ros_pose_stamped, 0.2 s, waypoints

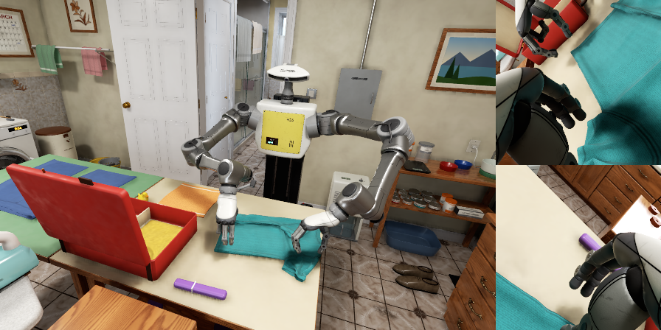R 749 -41 899, -5 -1 -100, 97 23 -5, 42, tips 14 21 134, 26 80 135, 7 80 135, -10 43 71. L 719 234 907, 17 -1 -98, -18 98 -5, 55, tips 13 -15 134, 25 -86 136, 6 -86 135, -11 -86 131. Base. Camera 1439 225 1497, -88 -27 -40, -31 95 4
right_pose: {position: {x: 0.7487, y: -0.0409, z: 0.8994}, orientation: {x: -0.620, y: -0.784, z: 0.020, w: 0.015}}
right_gripper: {position: 0.0423}
right_thumb: {thumb_x: 0.0138, thumb_y: 0.0213, thumb_z: 0.1341}
right_index: {index_x: 0.0255, index_y: 0.0799, index_z: 0.1352}
right_middle: {middle_x: 0.0068, middle_y: 0.0798, middle_z: 0.1349}
right_ring: {ring_x: -0.0104, ring_y: 0.0433, ring_z: 0.0712}
left_pose: {position: {x: 0.7188, y: 0.2339, z: 0.9067}, orientation: {x: -0.094, y: 0.992, z: -0.015, w: 0.087}}
left_gripper: {position: 0.0551}
left_thumb: {thumb_x: 0.0128, thumb_y: -0.0148, thumb_z: 0.1336}
left_index: {index_x: 0.0252, index_y: -0.0864, index_z: 0.1359}
left_middle: {middle_x: 0.0064, middle_y: -0.0859, middle_z: 0.1355}
left_ring: {ring_x: -0.0112, ring_y: -0.0863, ring_z: 0.1315}
base: {forward: 0.0000, left: 0.0000, turn_left: 0.000}

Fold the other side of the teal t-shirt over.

right_pose: {position: {x: 0.7486, y: -0.0410, z: 0.8994}, orientation: {x: -0.620, y: -0.784, z: 0.020, w: 0.015}}
right_thumb: {thumb_x: 0.0140, thumb_y: 0.0207, thumb_z: 0.1342}
right_index: {index_x: 0.0255, index_y: 0.0800, index_z: 0.1352}
right_ring: {ring_x: -0.0104, ring_y: 0.0433, ring_z: 0.0711}
left_pose: {position: {x: 0.7318, y: 0.2416, z: 0.9013}, orientation: {x: -0.099, y: 0.992, z: -0.018, w: 0.077}}
left_gripper: {position: 0.0543}
left_thumb: {thumb_x: 0.0127, thumb_y: -0.0156, thumb_z: 0.1346}
left_index: {index_x: 0.0253, index_y: -0.0854, index_z: 0.1359}
left_middle: {middle_x: 0.0064, middle_y: -0.0860, middle_z: 0.1355}
left_ring: {ring_x: -0.0111, ring_y: -0.0864, ring_z: 0.1315}
